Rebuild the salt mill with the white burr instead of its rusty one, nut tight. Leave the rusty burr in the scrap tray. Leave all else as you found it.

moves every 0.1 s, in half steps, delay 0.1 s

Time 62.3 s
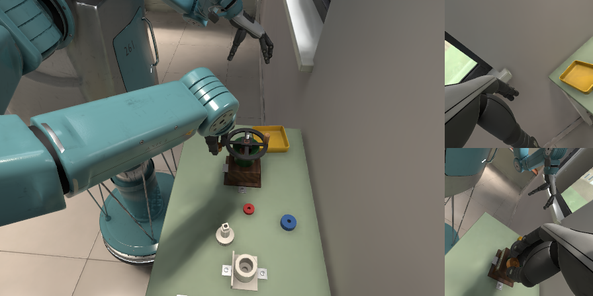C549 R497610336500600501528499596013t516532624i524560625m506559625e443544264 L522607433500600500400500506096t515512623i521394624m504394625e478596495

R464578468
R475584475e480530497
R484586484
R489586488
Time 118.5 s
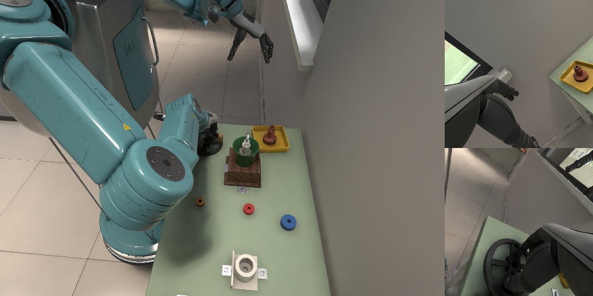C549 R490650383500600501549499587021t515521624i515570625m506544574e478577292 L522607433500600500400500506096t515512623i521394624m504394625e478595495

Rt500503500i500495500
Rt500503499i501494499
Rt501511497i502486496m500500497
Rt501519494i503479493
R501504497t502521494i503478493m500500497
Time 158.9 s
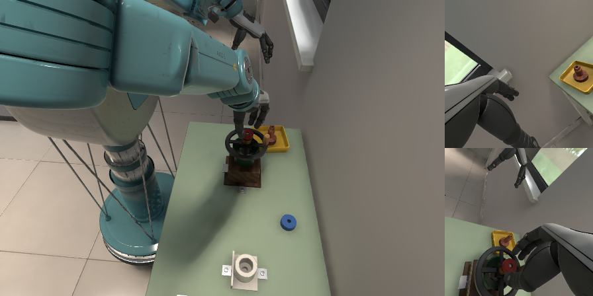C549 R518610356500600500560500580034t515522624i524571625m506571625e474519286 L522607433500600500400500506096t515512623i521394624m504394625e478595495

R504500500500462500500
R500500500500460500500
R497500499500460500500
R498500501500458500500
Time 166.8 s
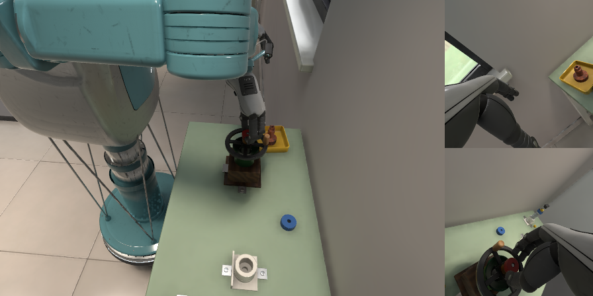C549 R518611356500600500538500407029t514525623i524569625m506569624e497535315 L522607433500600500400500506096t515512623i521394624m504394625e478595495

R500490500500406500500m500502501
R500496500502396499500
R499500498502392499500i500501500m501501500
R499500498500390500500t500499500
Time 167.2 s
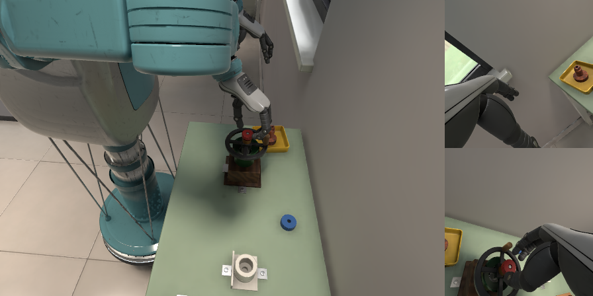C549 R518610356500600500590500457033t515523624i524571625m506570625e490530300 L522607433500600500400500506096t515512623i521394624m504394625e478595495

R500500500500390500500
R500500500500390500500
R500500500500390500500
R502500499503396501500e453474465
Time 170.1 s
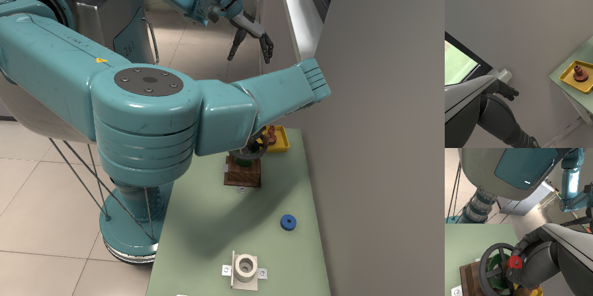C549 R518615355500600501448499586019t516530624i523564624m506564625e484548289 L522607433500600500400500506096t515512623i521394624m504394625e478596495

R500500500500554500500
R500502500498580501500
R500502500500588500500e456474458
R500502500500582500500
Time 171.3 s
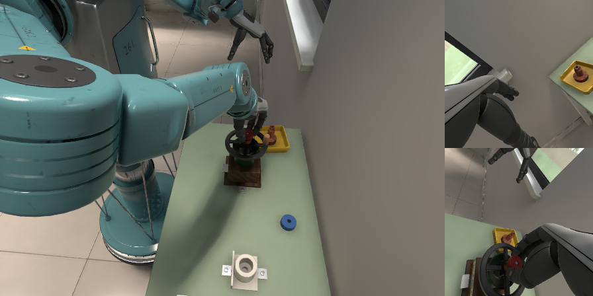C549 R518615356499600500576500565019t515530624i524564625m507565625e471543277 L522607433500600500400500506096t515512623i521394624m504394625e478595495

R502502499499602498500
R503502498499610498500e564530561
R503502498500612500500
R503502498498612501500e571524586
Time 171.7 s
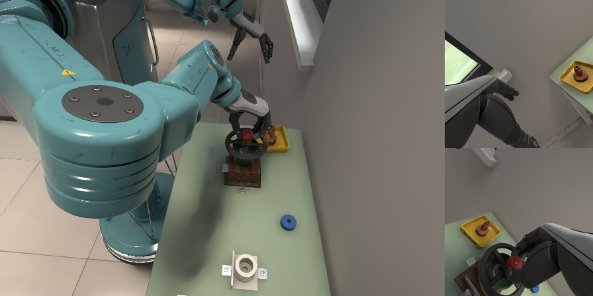C549 R518615356500600501600500496019t515530624i524564625m507565625e482550288 L522607433500600500400500506096t515512623i521394624m504394625e478595495

R502502499498612501500e567518595
R502502499498610501500e560486595
R501502497498606501500e549454592
R501500497497596502500e536444581
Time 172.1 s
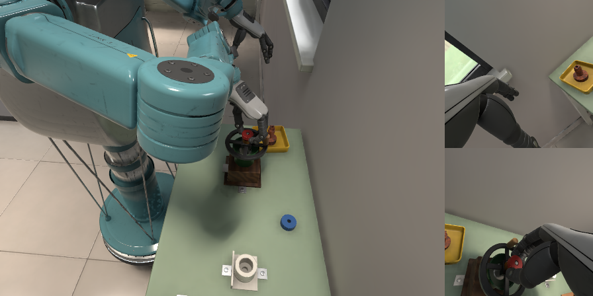C549 R518615356500600502567501426019t515530624i524563624m507564625e495547307 L522607433500600500400500506096t515512623i521394624m504394625e478595495

R501500497497572502500e522458559
R501500497498546501500e511474535
R501500497498522501500
hold
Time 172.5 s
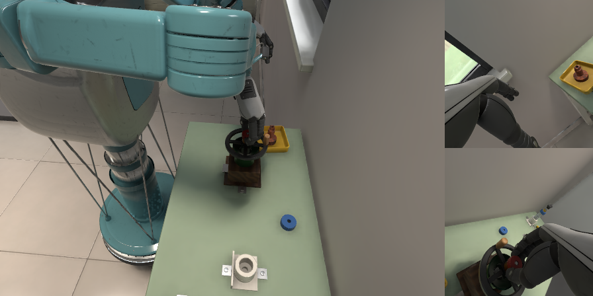C549 R518615356501600500527500404019t515530624i523563624m507564625e498541315 L522607433500600500400500506096t515512623i521394624m504394625e478595495

hold
Rt500516495i499495498m499493497
Rt500507498i500498499m500497499
Rt500499500i500501500m501500500
Rm500501500
Rt500499500i500502500m500502500
Rt500499500i500503500m500503500
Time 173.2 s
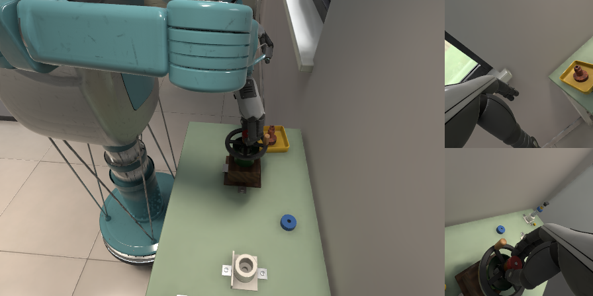C549 R518615356500600500526500403023t515527624i524564624m506565625e498541315 L522607433500600500400500506096t515512623i521394624m504394625e478595495

Rt500498500m500503500
Ri500501500
hold
R498492501t500497500i500502501m500502500e499488498
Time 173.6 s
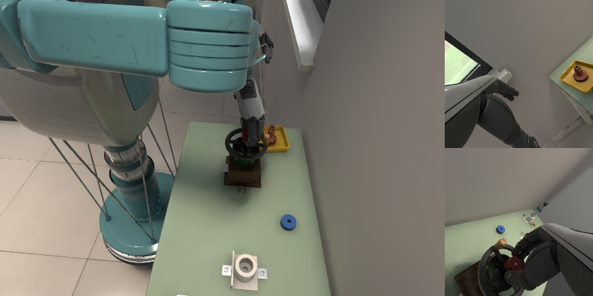C549 R518615356500600500526500403027t515525624i524567624m507568625e498541315 L522607433500600500400500506096t515512623i521394624m504394625e478595495

R498482501500496500500i500503501m500503500e497472499
R500478500502472499500i500504501e493458495
R500480500500442500500e485454474
R499486498500416500500e478472457
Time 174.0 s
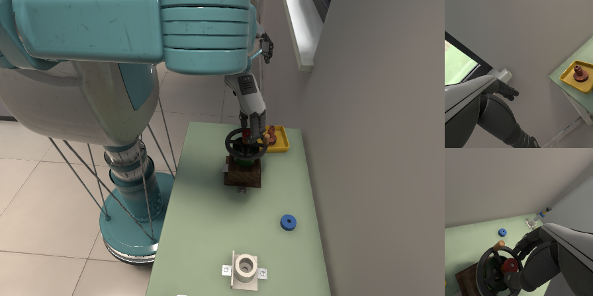C549 R518611356500600500546500411033t515523624i524570625m507571625e496534313 L522607433500600500400500506096t515512623i521394624m504394625e478595495

R500494500500400500500
R500500500501394502500
R502500499500394500500
R499500498500394500500e441490414
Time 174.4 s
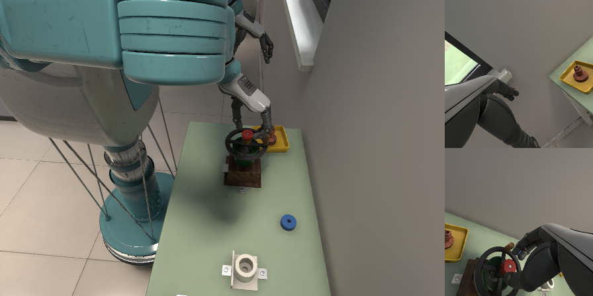C549 R518610356500600500594500466033t515523624i524571626m507571625e488531298 L522607433500600500400500506096t515512623i521394624m504394625e478595495

R498500501500394500500e432502407
R500500500501394502500e428520412
R501502497501394502500
R502500499502410499500e459484468
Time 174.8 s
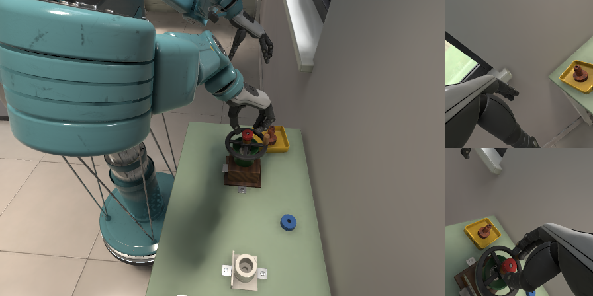C549 R518611355499600499590501543033t515523624i524571626m507571625e475532282 L522607433500600500400500506096t515512623i521394624m504394625e478595495

R503498501503436498500
R503498501503450501500
R502500499501454502500
R502500499500456500500e508458523
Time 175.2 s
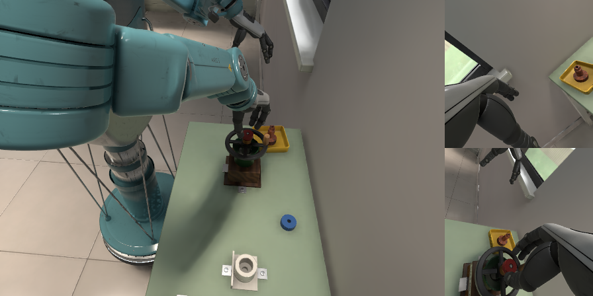C549 R518610356499600500565500576033t515523624i524571626m507571625e473525282 L522607433500600500400500506096t515512623i521394624m504394625e478595495

R503500498499458498500e509492511
R503500501499458498500e498530485
R500500500500458500500
R499502498500458500500e498566476
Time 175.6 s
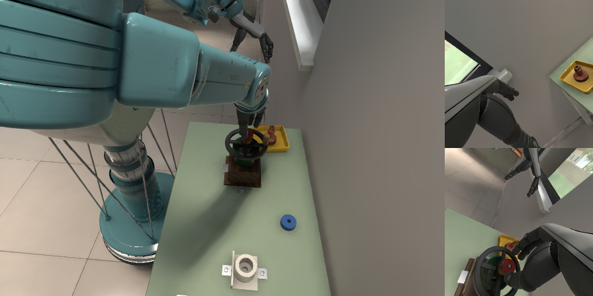C549 R518610356500600500539500592033t515523624i524571626m507571625e473529282 L522608433500600500400500506096t515512623i521394624m504394625e478596495

R500498500500456500500e500566484
R497500499500436500500
R500502500500412500500
R501502502500396500500
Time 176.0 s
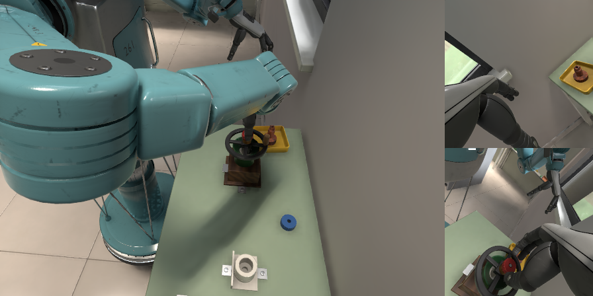C549 R518610355500600500494500600033t515523624i524571626m507571625e477542282 L522607433500600500400500506096t515512623i521394624m504394625e478595495

R501500502500392500500
R498500501500392500500e562514573
R497500499500392500500
R500500500499392498500e553502583
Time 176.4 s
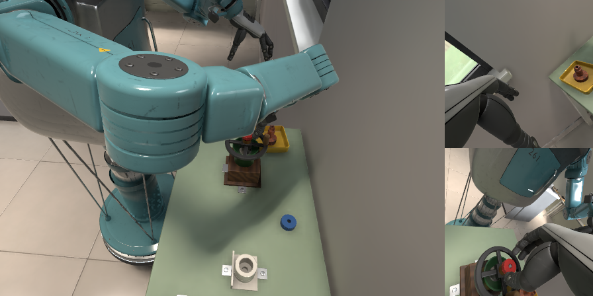C549 R518610356500600501425499566033t515523624i524571626m507571625e489546296 L522607433500600500400500506096t515512623i521394624m504394625e478595495

R502502499499392498500e547494584
R502502499499392498500e538484580
R499502498499394498500
R499508498497406499500
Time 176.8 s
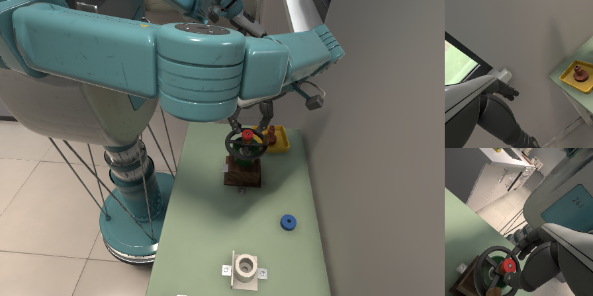C549 R518611356499600501400499493033t515523624i524571626m507571625e497545312 L522607433500600500400500506096t515512623i521394624m504394625e478595495

R502514499499424498500t500502500i500498500m500499500e513496539
R502520499499454498500t500508500i500492500m500494500
R500522500t500511500i500489500m500489501
R500516500t501505499i500497499m500498500
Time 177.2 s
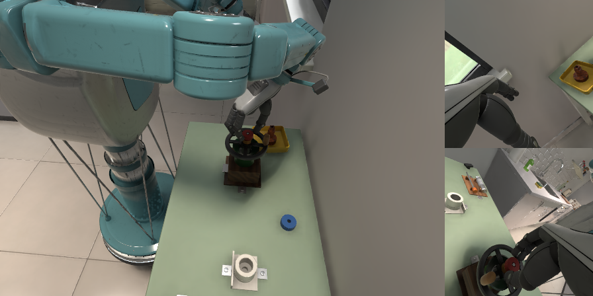C549 R518614356500600501409500458023t515527625i524565626m507566625e499545317 L522607433500600500400500506096t515512623i521394624m504394625e478595495

R499506498500500500500t501511497i499497498m500497498
Rt502520493i498493497m499495496
R499502498t502522493i499491497m499493497
Rt502522493i499490497m499492497
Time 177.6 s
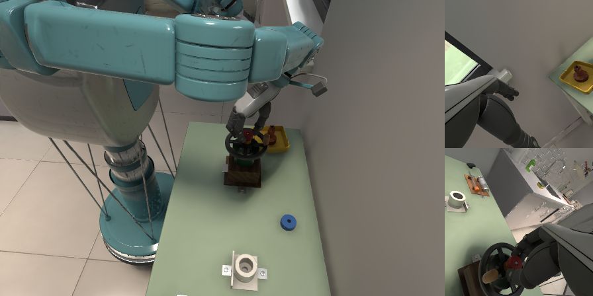C549 R518615356500600501410500457019t515530624i524564625m506564624e499546318 L522607433500600500400500506096t515512623i521394624m504394625e478595495

hold
hold
R497500499500512500500
R497500499500528500500
R497502499500554500500
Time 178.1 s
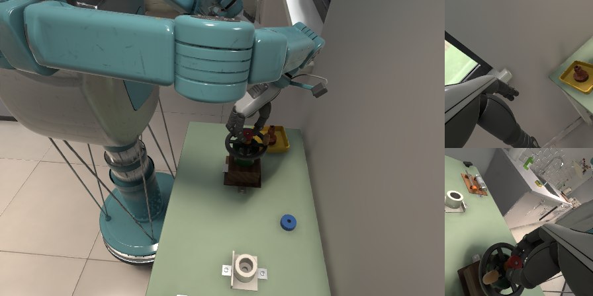C549 R518615356500600501406500466019t515530624i524564625m506564624e498546316 L522607433500600500400500506096t515512623i521394624m504394625e478595495

R497502499500578500500e488506463
R497500499501594502500
R497500499501600502500e473502435
R498500501501592502500
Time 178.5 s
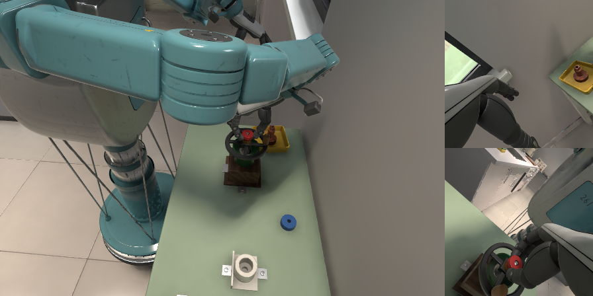C549 R518615355500600500404500527019t514530624i524563625m506564624e494547306 L522607433500600500400500506096t515512623i521394624m504394625e478595495

R498500501501578502500
R498500501501568502500
R498500501500564500500e472494454
R498500501500562500500
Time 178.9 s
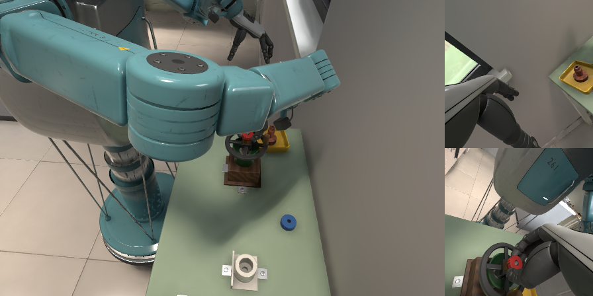C549 R518615355500600500431500572019t514530624i524563625m506564624e488547295 L522607433500600500400500506096t515512623i521394624m504394625e478595495

R500500500500560500500
R501500502501560502500e466490459
R501500502500562500500t503520494
R501500502502562499500t503514496i499494499m501495499
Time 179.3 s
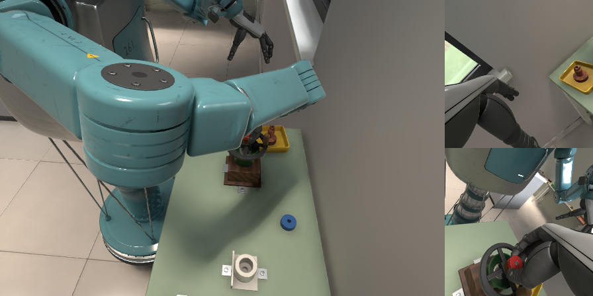C549 R518615355500600500469500595019t514530624i524563624m506565624e481545286 L522607433500600500400500506096t515512623i521394624m504394625e478595495

R501500502502562499500t503517495i499493498m500494498
R503500501500562500500t503516495i499494498e472476474
R503500501500560500500t504518494i498493498
R503500501500552500500t506520494i498493498m500491497
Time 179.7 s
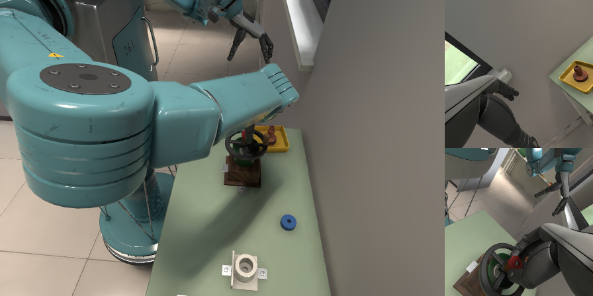C549 R518615356500600500513500599019t511530624i524562624m506566625e475541280 L522607433500600500400500506096t515512623i521394624m504394625e478595495

R504500500500542500500t507521493i498492498m500490496
R504500500500526500500t508521493
Rt510520493
hold
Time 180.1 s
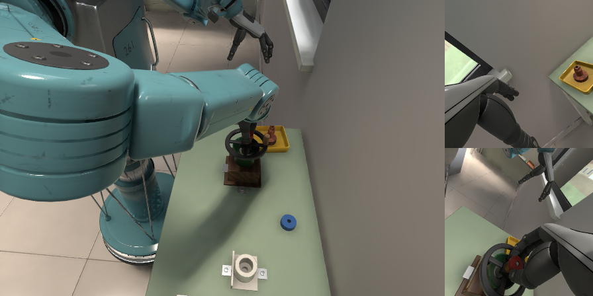C549 R517615356499600500532500595018t509531623i524562625m507566625e473537280 L522607433500600500400500506096t515512623i521394624m504394625e478595495

hold
Rt507512497i498495499m500494498
Rt501502500i500499500m500499500
Rt500499500i500501500m500501500
Rt500499500i500502500m500501500
Rt501499500i500502500m500502500
Rt500498500i500502500m500503500
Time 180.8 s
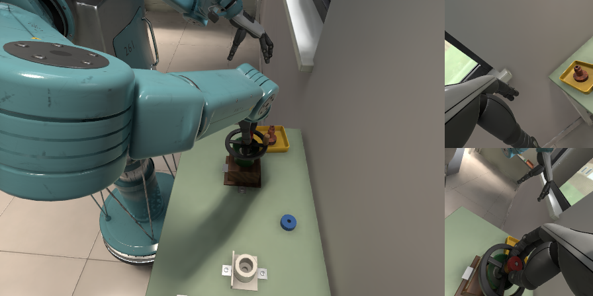C549 R518615356500600500533500595022t509528624i525564625m507567625e474537280 L522607433500600500400500506096t515512623i521394624m504394625e478595495

Rt500497500i500503500
Rm500501500
hold
Rt503498500i499502500
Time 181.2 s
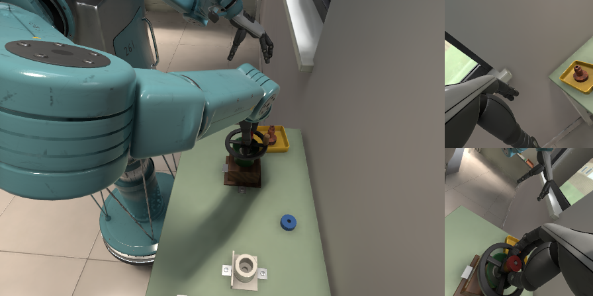C549 R518615356500600500533500595028t509526624i525567625m507569625e474537280 L522607433500600500400500506096t515512623i521394624m504394625e478595495

R500496500t504496500i499505500m500503500
R500486500t504496500
R499470498t503497500m500503500
R500452496502504499500
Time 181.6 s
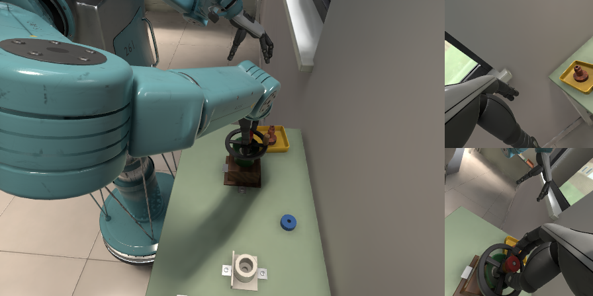C549 R518612355500600500533500595035t513522624i524572625m507572625e473536279 L522607433500600500400500506096t515512623i521394624m504394625e478595495

R499444487500516500500t502495500i500505500m500505500
R497452465500538500500t501490500i500510500m500510500e455484473
R495466446500556500500t501488500i500511500m500511500e435498458
R496474436500566500500e434516459
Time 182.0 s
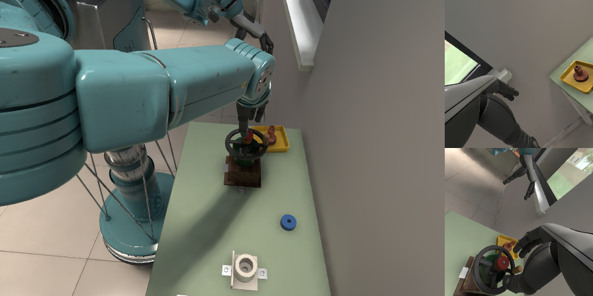C549 R518602349500600500555500584052t515514624i524580625m507581625e463533273 L522607433500600500400500506096t515512623i521394624m504394625e478595495

R497480433501570502500e438518466
R498482435501572502500
R496480436500570500500
R495482438500568500500
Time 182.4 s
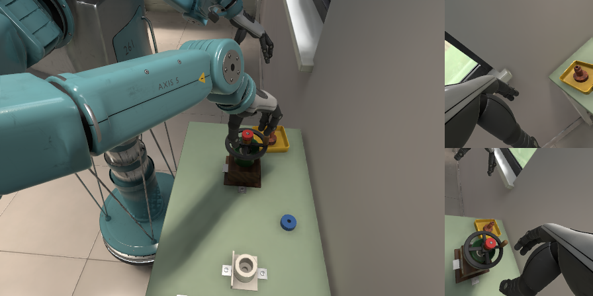C549 R517598335500600501589500546060t515509624i524584625m507584625e450537267 L522607433500600500400500506096t515512623i521394624m504394625e477595495

R498484446500558500500
R499490462498542501500
R499494478498524501500
R500498491500510500500
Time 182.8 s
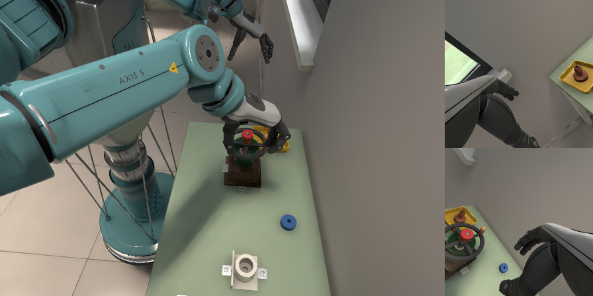C549 R516595326500600500599500515060t515509624i524584625m507584625e446538265 L522607433500600500400500506096t515512623i521394624m504394625e477595495

hold
hold
hold
hold
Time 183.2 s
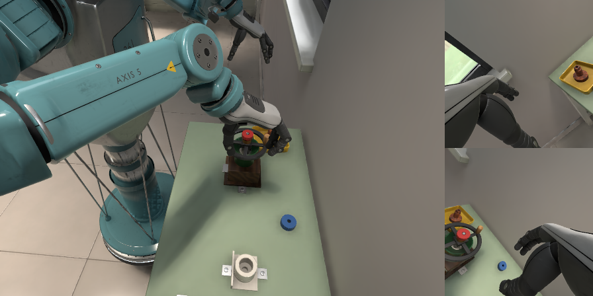C549 R516595326500600501599500514060t515509624i524584625m507584625e446538265 L522607433500600500400500506096t515512623i521394624m504394625e478595495

hold
hold
hold
hold
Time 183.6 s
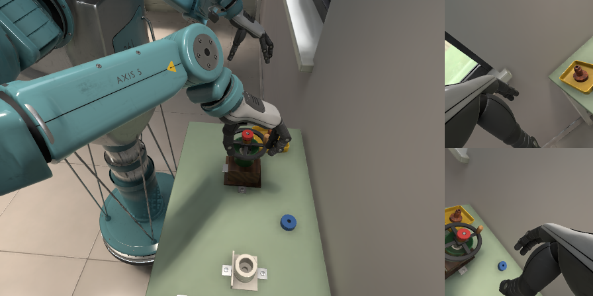C549 R516595326500600501599500514060t515509624i524584625m507584625e446538265 L522607433500600500400500506096t515512623i521394624m504394625e478595495

done
